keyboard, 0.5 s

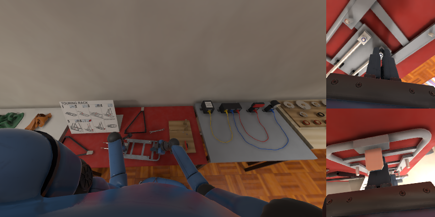R -84 878 280, -70 71 6, -8 0 -100, 0. L -303 866 278, 0 100 1, 52 0 -86, 9. Base. Camera 902, 0 78 62, 100 0 0

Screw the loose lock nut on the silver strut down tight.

L> e61 x9
